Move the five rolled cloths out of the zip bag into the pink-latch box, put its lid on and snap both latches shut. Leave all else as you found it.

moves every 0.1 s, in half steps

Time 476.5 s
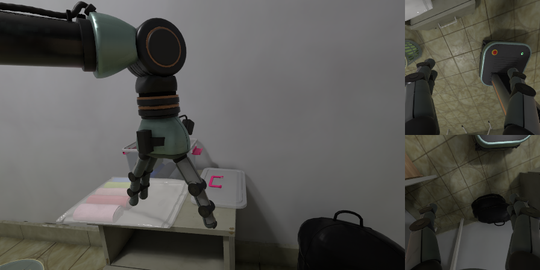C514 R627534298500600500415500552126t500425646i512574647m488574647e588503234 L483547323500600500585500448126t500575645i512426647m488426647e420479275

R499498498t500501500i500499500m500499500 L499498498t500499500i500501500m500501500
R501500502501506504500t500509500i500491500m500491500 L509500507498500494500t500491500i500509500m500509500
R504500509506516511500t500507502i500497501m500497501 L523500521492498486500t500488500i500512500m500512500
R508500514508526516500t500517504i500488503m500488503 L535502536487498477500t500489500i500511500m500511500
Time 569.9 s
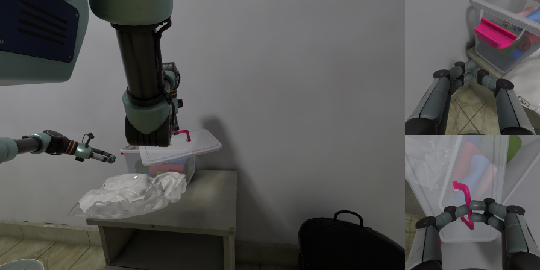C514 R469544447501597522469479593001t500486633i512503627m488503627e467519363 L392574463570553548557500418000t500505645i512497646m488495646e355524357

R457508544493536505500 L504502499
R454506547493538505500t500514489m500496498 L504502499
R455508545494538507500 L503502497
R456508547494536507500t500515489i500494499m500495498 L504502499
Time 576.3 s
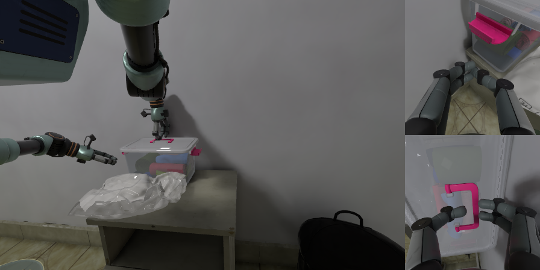C514 R451553470502600508522491597018t500482629i512517631m488517631e463493386 L394576463570553548557500418000t500505645i512497646m488495646e356524357

R520452490507486502500m500495500
R540468481512476504500t500504500i500495500m500495500
R560482471515468507500t500504500i500495500m500495500
R577486467520458507500i500495500m500495500
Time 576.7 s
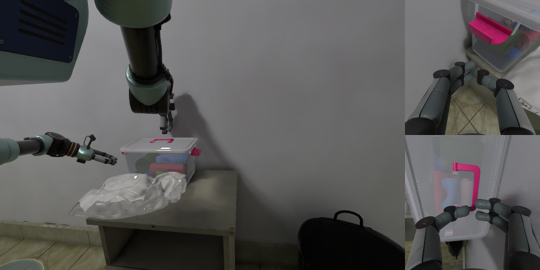C514 R459547466496598517505483598006t500487630i512511631m488511631e466503379 L394576463570553548557500418000t500505645i512497646m488495646e356524357

R590492460522450509500t500504500i500494500m500495500
R601494456527442509500t500504500i500494500m500495500
R606494453530438510500t500504500m500495500
R606494453530438512500t500504500
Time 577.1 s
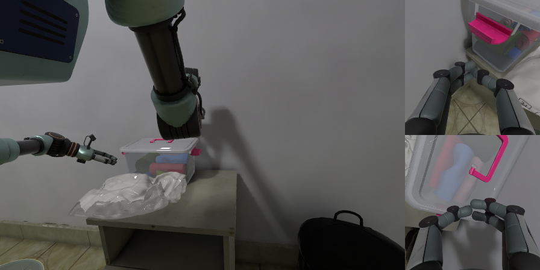C514 R479546458480593531468463587000t500492630i512505631m488505631e485518366 L394576463570553548557500418000t500505645i512497646m488495646e356524357

R607492455528438513500t500501499i500498499m500498499
R605496456525442516500t500505496i500495497m500495497
R596500460519458521500t500509493i500492495m500492495
R568512470499492532500t500511492i500491494m500491494
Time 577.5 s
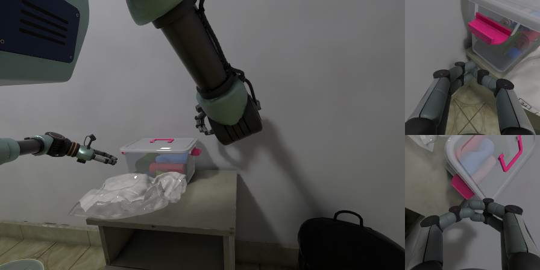C514 R499546449458584535447446565000t500495628i512502629m488502629e515517353 L394576463570553548557500418000t500505645i512497646m488495646e356524357

R534522483479522540500t500506496i500495497m500495497
R515530490468538544500t500501500i500499500m500499500
R512532491463542544500t500498501i500502501m500502501
R513532489463542544500
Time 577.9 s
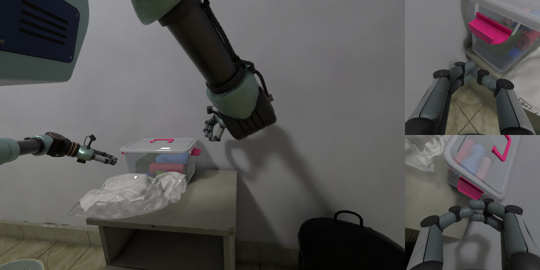C514 R502551448443576530478450584000t500495628i512502630m488502630e521514352 L394576463570553548557500418000t500505645i512497646m488495646e356524358

R512532487463542544500
R513532489465542543500
R513532489465542543500t500501500i500499500m500499500
R513532489465542543500
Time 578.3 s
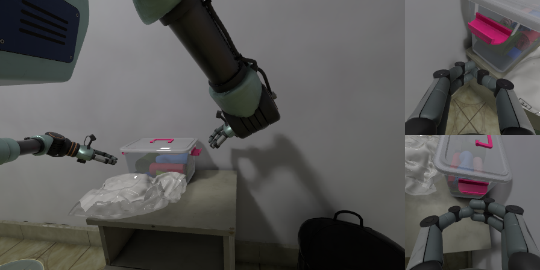C514 R505559445428562532522477595000t500494628i512503630m488503630e522513352 L394576463570553548557500418000t500505645i512497646m488495646e356524357

R508538488468540540500
R499562492473532531500
R488580496482520520500
R483578500491510510500
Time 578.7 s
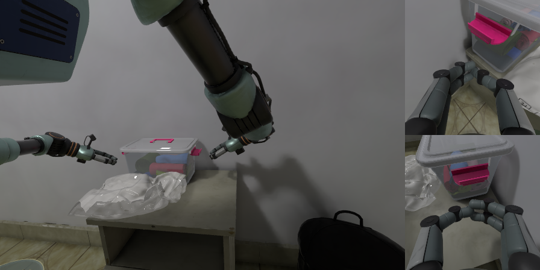C514 R504572444423553536543500590000t500494629i512503630m488503630e519513354 L394576463570553548557500418000t500505645i512497646m488495646e356524357

R484560502
R492532501
R496510500
hold
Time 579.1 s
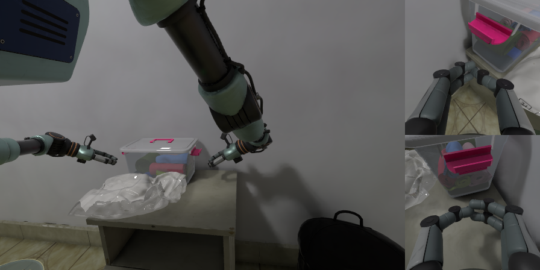C514 R503579445423553537544501590000t500494629i512503630m488503630e516512360 L394576463570553548557500418000t500505645i512497646m488495646e356524357

hold
R499496498
hold
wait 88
R487496505 L513498506500502500500
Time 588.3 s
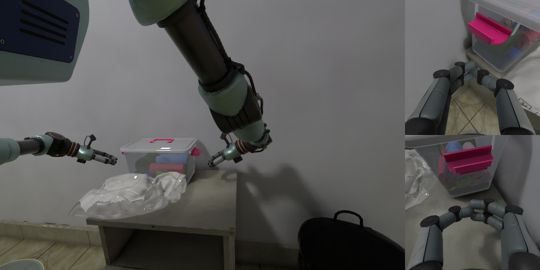C514 R503578445424553537544501590000t500494629i512503630m488503630e516512359 L394576463570553548557500418000t500505645i512497646m488495646e356524357

R475496514502500499500 L524498512
R468496516 L532498518500504500500
R468496516 L531498514500504500500
R467494510 L533494507
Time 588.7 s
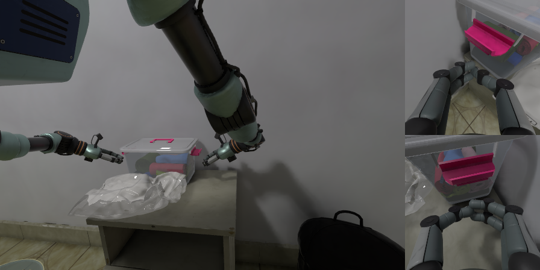C514 R497578448424553537543500590000t500494629i512503630m488503630e513513360 L401576466571553546555500416000t500505645i512497646m488495646e359521362

R465490509 L533492498
R469486503 L532486494
R475480503 L528482494
R487472499 L513474495
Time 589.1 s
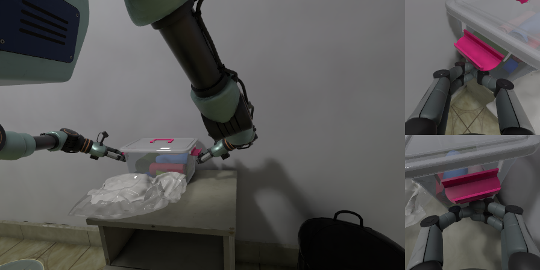C514 R491575450424553537544500590000t500494629i512503630m488503630e511516358 L407574465571553546555500416000t500505645i512497646m488495646e363521361

R499466498 L499468498
R507462495 L491464499
R507462495 L489462500
R505464496 L494462500t500494497i500506497m500505498
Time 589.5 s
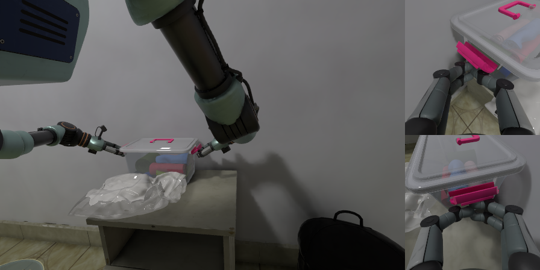C514 R493569449424553537544500590000t500494629i512503630m488503630e513517354 L405567465571553546555500416000t500505645i512497646m488495646e363523360

R497464499 L499464498t500488494i500510495m500509496
R490466502 L509466496t500486493i500511494m500510495
R484472502 L515472494i500511495
R487482500 L511482496t500489494i500513495
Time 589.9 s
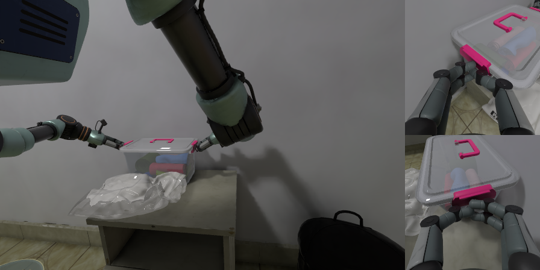C514 R491563450424553537544500590000t500494629i512503630m488503630e514517353 L407561465571553546555500416000t500502644i512497646m488497645e364523359

hold
Lt500495497i500508497m500504498
Lt500501500i500503499m500499500
Lt500501500
Lt500498499i500504498m500501499
Li500505498m500503499
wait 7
R514492486 L481494494
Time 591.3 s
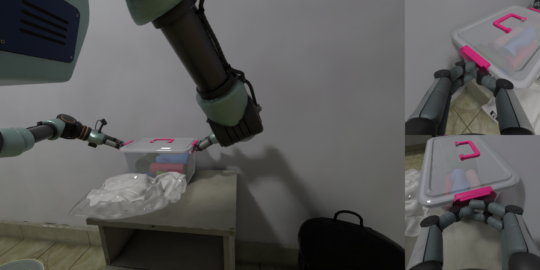C514 R491563450424553537544500590000t500494629i512503630m488503630e514517352 L407561465571553546555500416000t500503644i512497647m488496646e364523358

R531488475 L459490492
R547486465 L442488488t500497499i500503498
R546486463 L441486486
R546480457t500495501i500506501m500506501 L439480480t500503500i500496499m500496500
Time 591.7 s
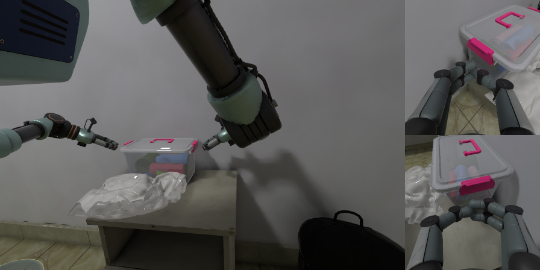C514 R499560444424553537544500590000t500494629i512503630m488503630e521516347 L398559463571553546555500416000t500504644i512498646m488496645e357525356

R545472449t500485503i500515501m500515501 L437472475t500515501i500484501m500484501
R546462440t500478501i500518500m500519500 L431462464t500524501i500477501m500480501
R542456437t500482500i500520500m500519500 L435458458t500521501i500479501m500480501
R536460442m500513500 L443460462
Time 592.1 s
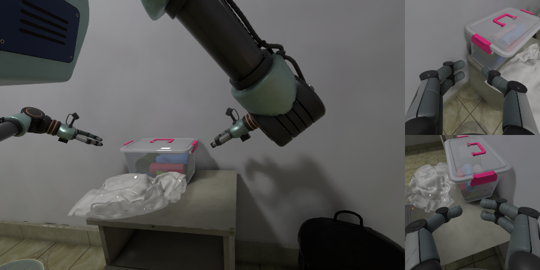C514 R509553431424553537544499590033t500473630i512523631m488523631e532512335 L383551456571553546555500416033t500527646i512476647m488476647e346526350

R524470457 L460470472
R513484478 L478484487
L492496495
R499498498
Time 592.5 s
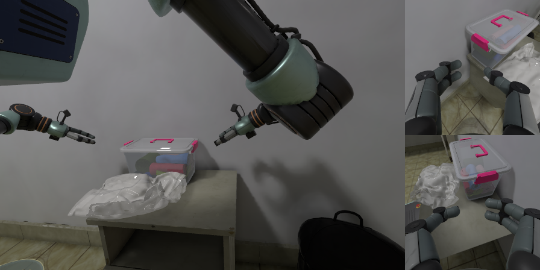C514 R512550427424553537544500590040t500471630i512528631m488528631e538508329 L379548453571553546555500416040t500529646i512472647m488472647e340526347

hold
hold
hold
hold
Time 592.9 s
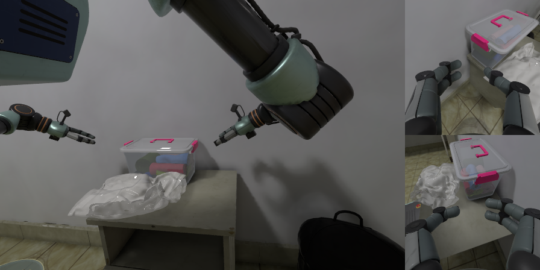C514 R511550427424553537544500590040t500471630i512528631m488528631e538508329 L379548453571553546555500416040t500529646i512472647m488472647e340526347

hold
hold
hold
hold
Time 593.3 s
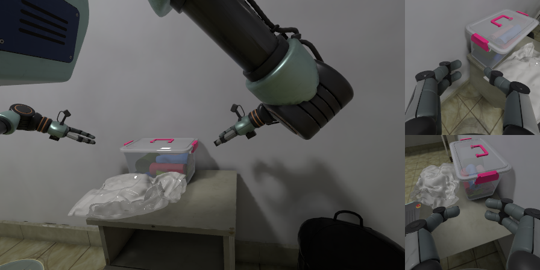C514 R512550427424553537544500590040t500471630i512528631m488528631e538508329 L379548453571553546555500416040t500529646i512472647m488472647e340526347

done
